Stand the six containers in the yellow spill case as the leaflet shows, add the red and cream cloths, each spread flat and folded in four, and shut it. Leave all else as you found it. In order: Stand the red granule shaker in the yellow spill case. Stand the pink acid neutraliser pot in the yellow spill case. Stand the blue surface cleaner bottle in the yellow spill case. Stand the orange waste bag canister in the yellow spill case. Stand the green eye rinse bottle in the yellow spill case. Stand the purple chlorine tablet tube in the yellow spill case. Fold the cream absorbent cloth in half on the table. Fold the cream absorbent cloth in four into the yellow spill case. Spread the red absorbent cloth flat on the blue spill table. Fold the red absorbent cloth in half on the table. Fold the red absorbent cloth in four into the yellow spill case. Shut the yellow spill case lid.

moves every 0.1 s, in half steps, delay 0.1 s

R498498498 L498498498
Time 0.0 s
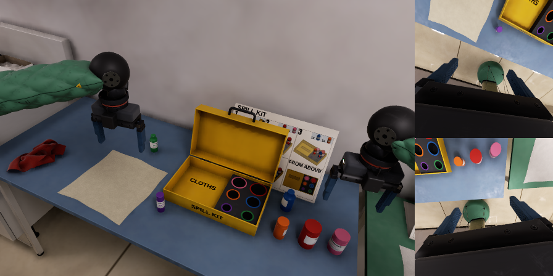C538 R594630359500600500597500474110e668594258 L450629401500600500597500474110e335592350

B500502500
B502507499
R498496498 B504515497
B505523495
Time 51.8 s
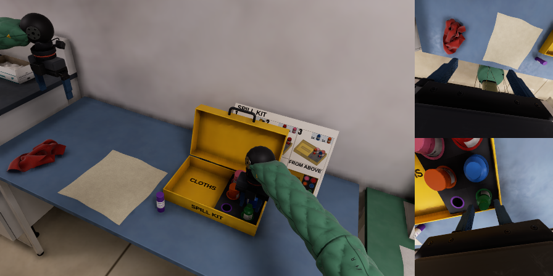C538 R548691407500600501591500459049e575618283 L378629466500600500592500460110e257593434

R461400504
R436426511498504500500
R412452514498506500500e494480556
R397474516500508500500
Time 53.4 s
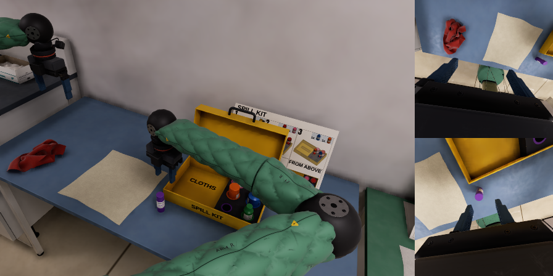C538 R472679418501600499583499444050e562612330 L377629467500600500592500460110e257593434

R488574501
R500568496
R502550496
R500526498
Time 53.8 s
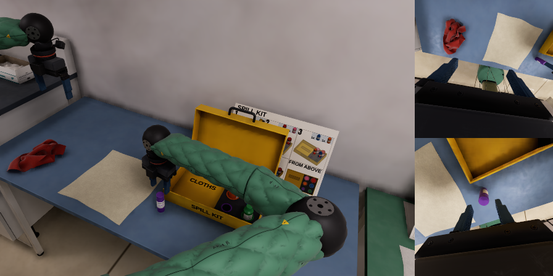C538 R471693419500600499583500444050e561620333 L378629467500600500592500460110e257593434

R500506498
hold
hold
hold
hold
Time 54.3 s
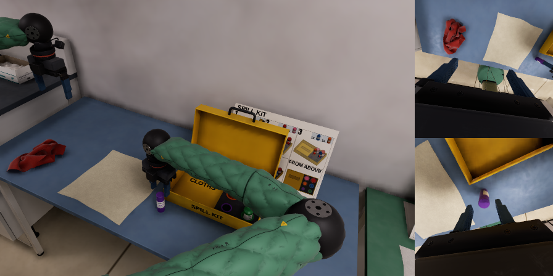C538 R471694419500600500583500444050e561621333 L377629467500600500592500460110e257593434

R502498496
R503498494
R502498496
hold
hold
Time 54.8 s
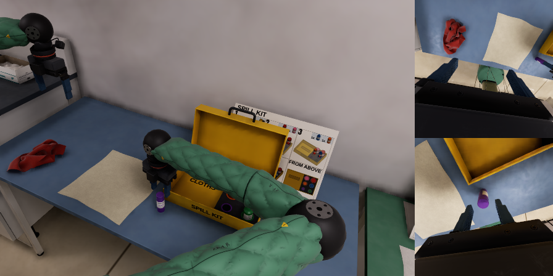C538 R471695419500600500583500444050e562621332 L377629467500600500592500460110e257593434

hold
R498522496e495510509
R496544496
R496552496500502500500
R500544498
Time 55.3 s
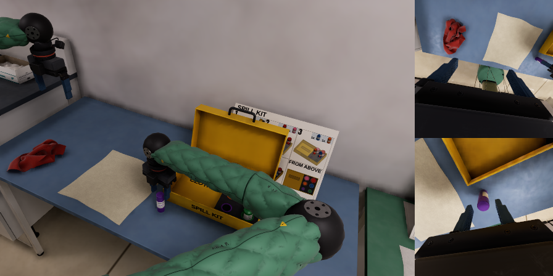C538 R470701418500600500583500444050e561624333 L377629467500600500592500460110e257593434

R500526498
R500508498
hold
R500498496502500500469
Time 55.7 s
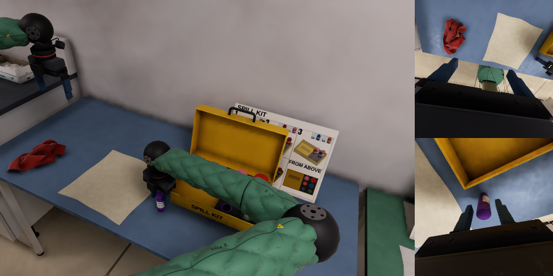C538 R470706418500600500582500443050e561626333 L377629467500600500592500460110e257592434

hold
R502498498
hold
hold
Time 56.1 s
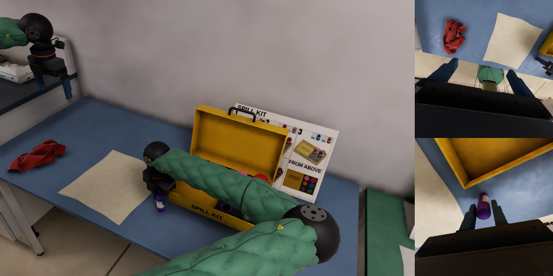C538 R470706418500600500582500443027e561626333 L377629467500600500592500460110e257592434

hold
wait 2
R500468498
R502436498
R518412498500498500500e507458489
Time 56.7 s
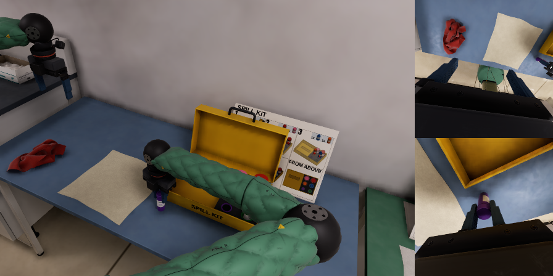C538 R471700419500600501582500443027e561623332 L377629467500600500592500460110e257592434

R539410494500496500500
R569432494500494500500
R594462491498492500500
R610478493498492500500
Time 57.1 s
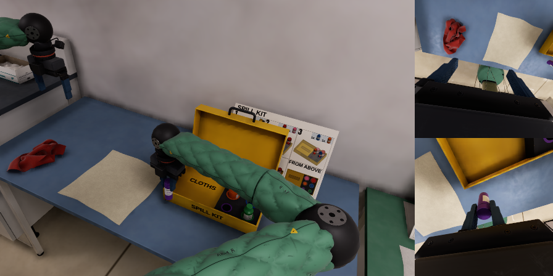C538 R484686418500600500585500447027e566616322 L377629467500600500592500460110e257593434

R610482493500492500500e521492440
R610480493500490500500
R610480491500490498500
R608484490500490498500
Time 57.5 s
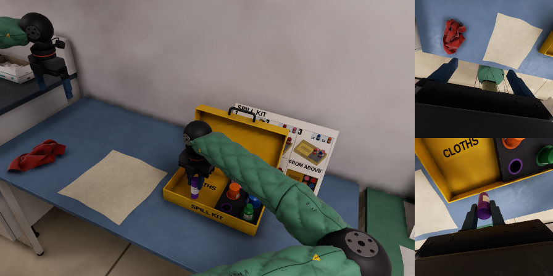C538 R507683416500600500588500453027e571615308 L377629466500600500592500460110e256592434

R605482494500492500500
R599492495500492500500
R587508494500492498500
R553532494e501510492
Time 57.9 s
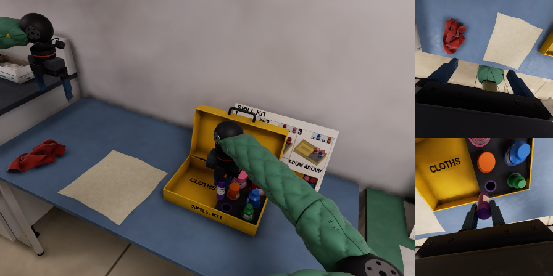C538 R528682416500600500591500459027e573616297 L378629467500600500592500460110e257592434

R519548496
R502542500
R498526500
R496514498
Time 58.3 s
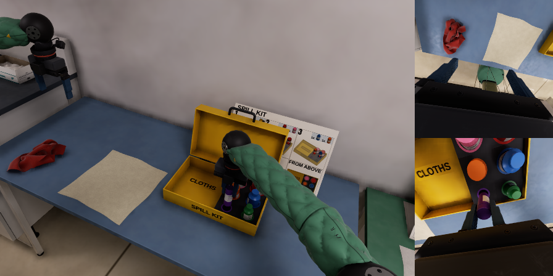C538 R531691416501600500591499459027e573618297 L378629467500600500592500460110e257593434

hold
hold
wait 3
R498496500
R496496500
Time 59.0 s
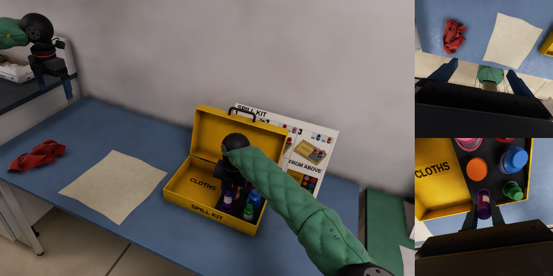C538 R531692415501600500591499459027e573618297 L378629467500600500592500460110e257593434

hold
hold
hold
R500502498
R500510496
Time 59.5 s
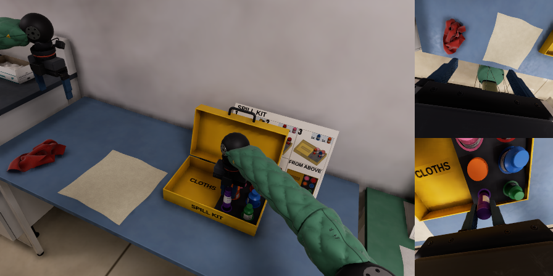C538 R530692416501600500591499459027e573619297 L378629466500600500592500460110e257593434

R498516496
R498522498
R498532500
R498538500
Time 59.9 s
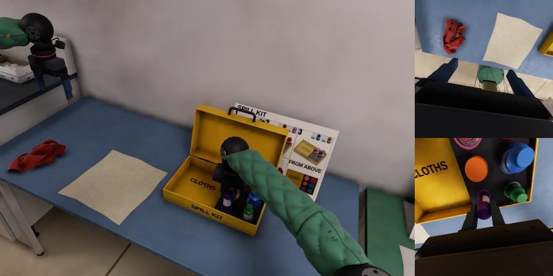C538 R530697415501600500591499459027e573621298 L378629466500600500592500460110e257593434

R498536498
R498524498502500500511
R498510498
R498502498
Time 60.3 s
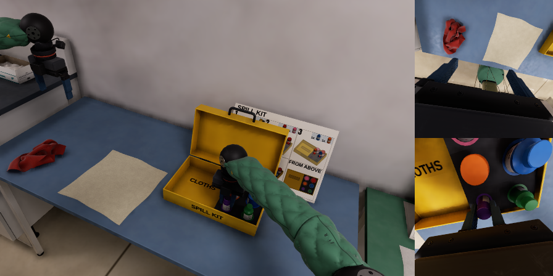C538 R530704415500600500591500459038e573623298 L378629467500600500592500460110e257593434

hold
hold
hold
R500466498e499484510 L504524496500484500460
R498434500 L511550495500466500460
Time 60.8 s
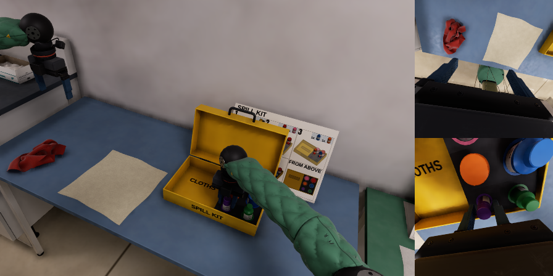C538 R530702415500600500591500459038e573622298 L378631466500600500593500464110e257593434

R494406501500500500500 L515568496500456500460
R486404502498502500506 L517568496500452500460e518516516
R469426506500516500500 L517572496500450500462e518516516
R448462512500532500500 L517572496502452498500e522520517
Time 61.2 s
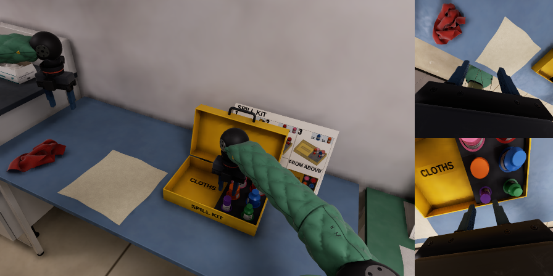C538 R527684416500600500589500455044e573615298 L382646466499600500600501497045e259597436

R429492518500542500500 L517574494500452498500e522526517
R419504523500544500500 L517574496500452500500e526528519
R415512520500546502500 L517572496500452500500e528526519
R415512520500546502500 L517572494500450498500e524524517
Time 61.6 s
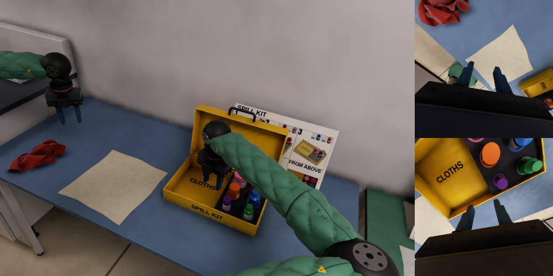C538 R511685421500600500571500429044e570615309 L386662465499600499595501532044e262602439

R413512520500546500500 L517570494502450498500
R413512522500546500500 L517572494502452500500
R413512522500546500500 L519574494500452500500
R417512521500546500500 L519572496500452500500
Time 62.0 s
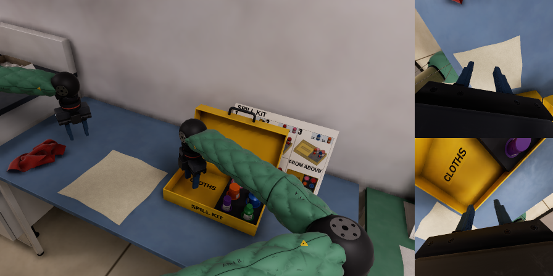C538 R496687425500600499547499412044e567616319 L389676465500600500580500560044e265605441

R417512521500546500500 L517572496500452498500e532530518
R415514520502548500500 L517570494502452498500e532528516
R413512520502548500500e465510574 L515560494502458500500e528528515
R415514520500546502500 L513548495500466500500e525528513
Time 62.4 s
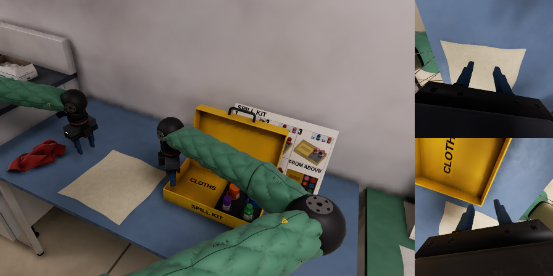C538 R476692430500600499510499401044e559619337 L393694464500600500552500586044e270613444

R417506523500546500500 L508522497500480498500
R417516519500546500500
R415510522502546500500e451514571
R417512521502546500500e451514571 Le513504508
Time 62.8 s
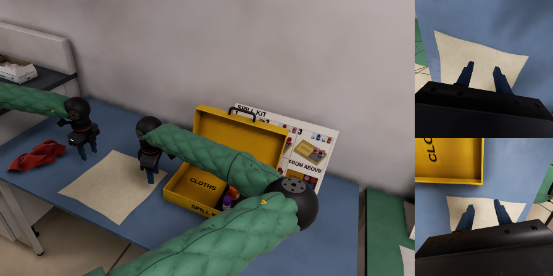C538 R460694434500600499481499402044e553621347 L394697464501600500544500590044e271614445

R430510516502540500500
R446512510500530500500
R473500507500516502500
hold
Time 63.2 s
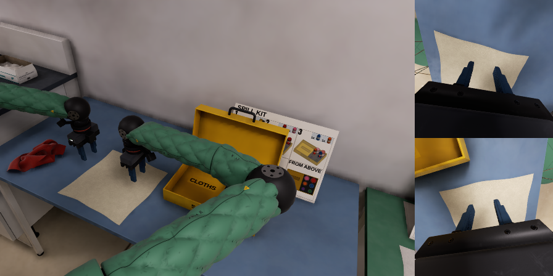C538 R447696438500600499456499410044e544622359 L394697464501600500544500590044e272614445

hold
hold
hold
hold
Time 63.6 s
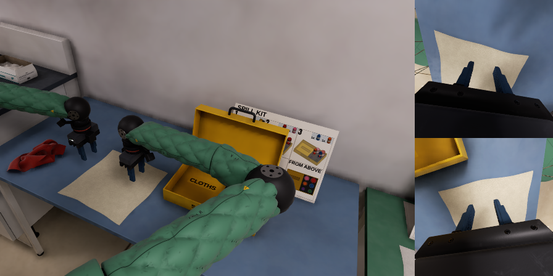C538 R446696438499600499456499410044e544623359 L394697464501600500544500590044e271614445

L500496498
R500498496 L500494498
hold
hold
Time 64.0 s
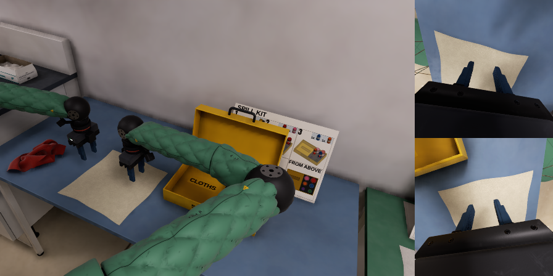C538 R446696438499600499456499410044e544623359 L394696464501600500544500590044e271614445

hold
R505526495 L502526496
R509556491502502498500 L502554496500502502500
R511574491 L503572494
R509570493 L502572496
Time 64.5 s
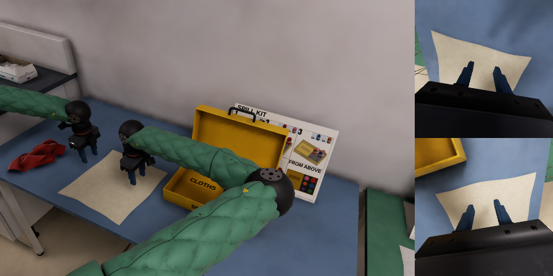C538 R447704437500600500455500411044e544628359 L394704464500600500545500589044e273618446

R505566493e494536503 L500568496e521532509
R501556494 L500554496
R500538496 L500536496
R500526496 L500526498
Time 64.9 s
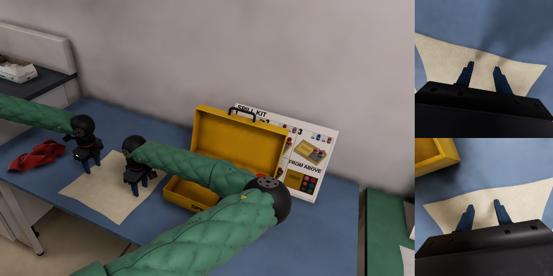C538 R448718436500600500455500411044e544634359 L394718463500600500545501589044e275623446

R500512498 L500512498
R500504498
hold
hold
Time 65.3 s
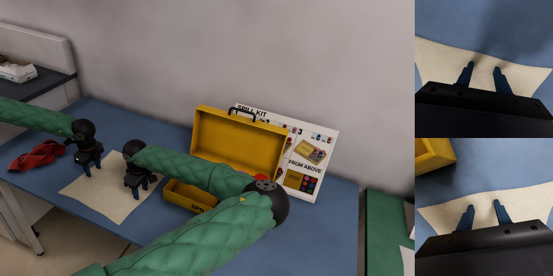C538 R448720436500600500455500411044e543635359 L394720464500600500545500589044e276624447

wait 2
R500504498502502500490 L500502498500502500490
R500502498502502500490 L500502498500502500490
R500502498500500500490 L500502498500500500490
L500502496
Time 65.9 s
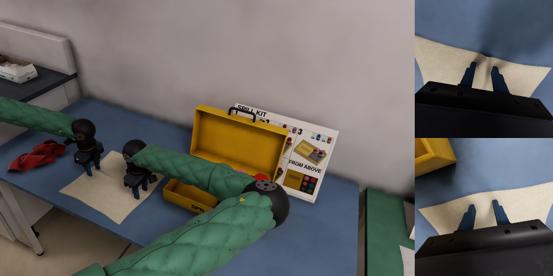C538 R448720436500600500455500411035e543635359 L394720464500600500545500589035e276624447

R500502498502500500493 L500502496500500500493
hold
R500502498500502500490 L500502496500502500490
R500504498500500500500 L500502496500500500492
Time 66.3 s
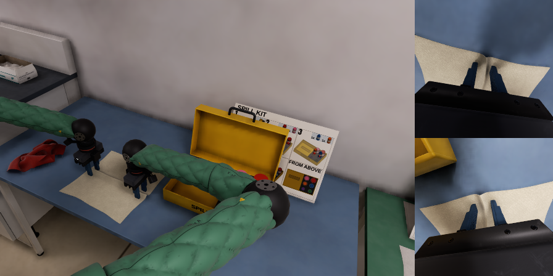C538 R448720436500600500454500411025e543635359 L394720464500600500546500589025e276624447

R500502498502500500490 L500502498500500500490
hold
R500502498500500500492 L500502496500500500492
R500502498500500500492 L500502496500500500492
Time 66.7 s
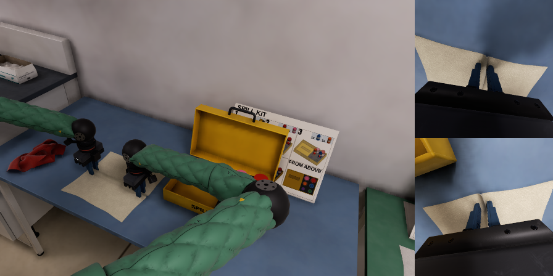C538 R448720436500600500454500411005e543635359 L394720464500600500546500589006e276624447

R502500498500500500495 L500500496
hold
L500500496500500500495
hold
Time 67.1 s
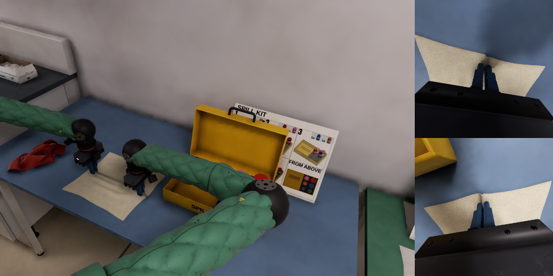C538 R448720436500600500454500411002e543635359 L394720464500600500546500589002e276624447

hold
hold
R497474492 L497472492
R494446485 L494444485
R490424481 L490424481e490468497
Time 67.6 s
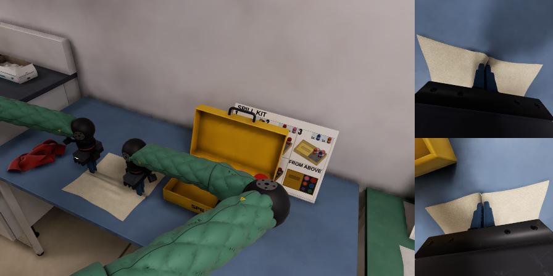C538 R448715436500600500454500411002e544632358 L394715463500600500546500589002e274622446

R489422477 L487422476
R485424470e504468498 L485424472
R482430464e500466502 L482430468
R477438457e502468500 L479434459
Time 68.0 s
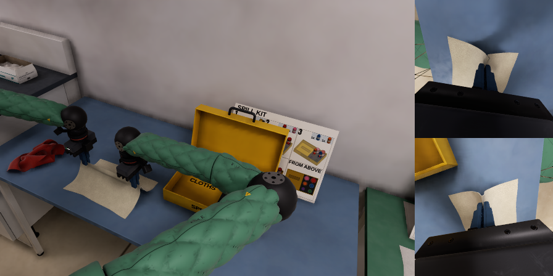C538 R445701431501600501454501411002e546626357 L391701458500600501546499589002e270616444

R473442453e500478500 L473442453
R470446448e500482500 L470446448e474484483
R468450444 L468448444
R467456440 L467456440
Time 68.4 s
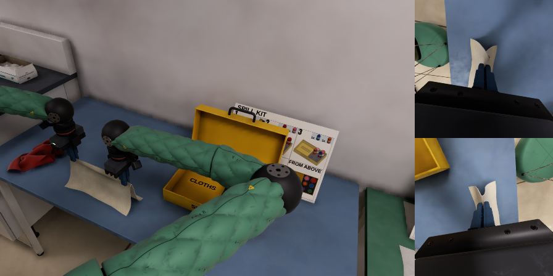C538 R438689419501600501454501411002e546619356 L384688447500600501546500589002e260611438

R468448444 L470448444
R468460444 L470458444
R472474450 L474470451
R488502479 L488500479e494498497
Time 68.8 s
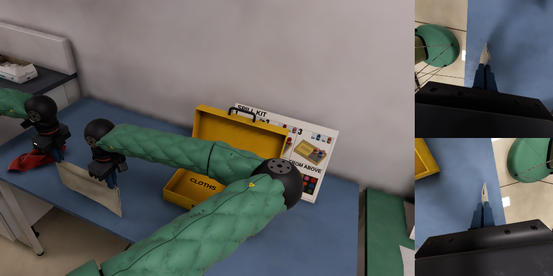C538 R431680408501600501454501411002e546615357 L378680435500600501546499589002e253609434

R507528513498500502500 L507528511498500502500
R523534541496500504500 L523534541494500503500
R534522556491500505500 L532522556491500505500
R537510563491500505500e498510504 L535510562491498505500
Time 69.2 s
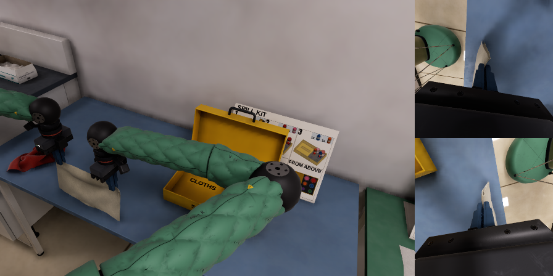C538 R435686415499600496454496411002e546619357 L381686443498600496546505589002e258610437

R533510562491500505500 L533508562491500505500
R531516560489500507500 L531518560489500507500
R531528558487500507500 L531530558487500507500e565512534
R532540556487500507500 L532540556487500507500
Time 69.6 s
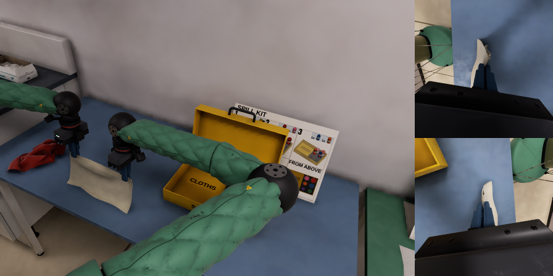C538 R442690429494599488455486412002e545622359 L388690456493599487545514588002e269612443

R530548554487500509500 L530546554487500507500
R527552547485500508500 L527550547485500508500
R527552545483500510500 L525552545483500510500
R525554543481500510500 L523554543480500512500
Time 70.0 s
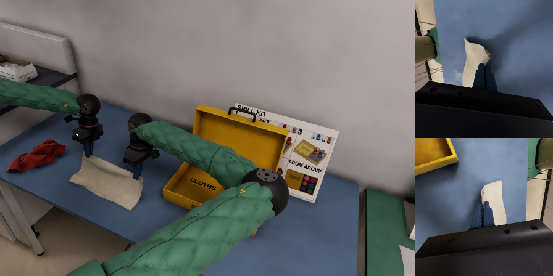C538 R448701440488596476456473414002e541630362 L394701467487596475544528586002e282617449

R523554543481500510500 L523554543479500512500
R522550539481500510500 L522550539481500510500e584536524
R520546535481500510500 L520546535483500510500
R517538528483500508500 L517538528485500508500
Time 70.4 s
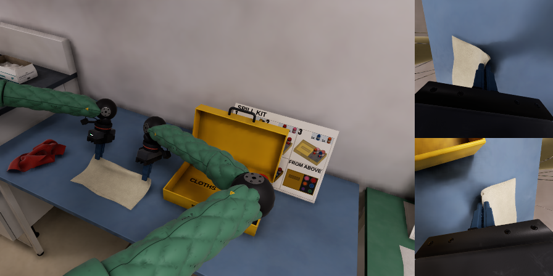C538 R452713449481590462459457419002e535638367 L398712476480590462541543580002e296623453

R514532522485500508518 L514532522485500508518
R509516511 L507516513
hold
hold
